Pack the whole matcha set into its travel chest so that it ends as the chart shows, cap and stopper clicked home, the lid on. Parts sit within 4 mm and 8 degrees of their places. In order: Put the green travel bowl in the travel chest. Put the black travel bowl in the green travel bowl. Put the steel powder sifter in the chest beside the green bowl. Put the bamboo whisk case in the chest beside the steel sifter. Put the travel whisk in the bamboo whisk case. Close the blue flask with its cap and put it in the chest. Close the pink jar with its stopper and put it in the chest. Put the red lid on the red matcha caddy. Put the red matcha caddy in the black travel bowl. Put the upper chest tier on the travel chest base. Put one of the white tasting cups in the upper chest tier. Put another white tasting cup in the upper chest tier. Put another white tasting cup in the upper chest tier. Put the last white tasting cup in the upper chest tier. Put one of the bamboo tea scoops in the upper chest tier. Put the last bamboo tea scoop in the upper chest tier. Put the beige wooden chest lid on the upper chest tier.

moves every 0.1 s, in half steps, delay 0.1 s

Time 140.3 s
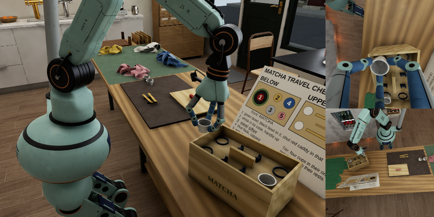C528 R529601406484599501599516503037t500473645i523514645m477513646e471497439

R506566489
R502550498498500498500
R500528500
hold
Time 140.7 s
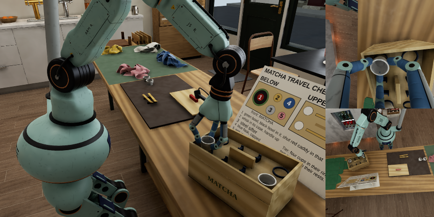C528 R530612404484599500599516502037t500473645i523514645m477513646e476501437

hold
hold
R500510500
R498520500
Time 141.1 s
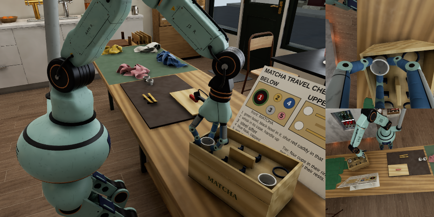C528 R530614404485599500599515502037t500473645i523514645m477513646e476501437

R498516500
Rt500519492m529487484
R500500500
hold
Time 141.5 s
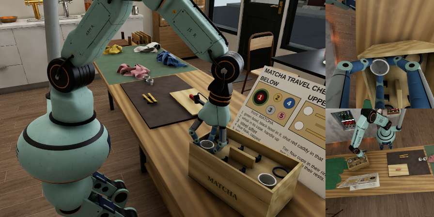C528 R530615404485599500599515502037t500473645i523514646m477514646e477502436

Rt500514494i478490489m522489488
Rt500505498i492496497m508496497
Rt500499500i501500500m499500500
Rt500497500i502501500m498501500
Rt500496500i503502500m497502500
hold
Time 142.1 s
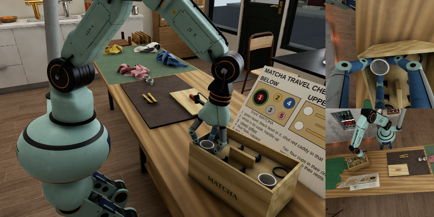C528 R530615404485599500599515502043t500470645i526515646m475515646e477502436

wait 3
Rt500498500
hold
R502498500
R504494499t500498501
R502484500t500499501m499500500
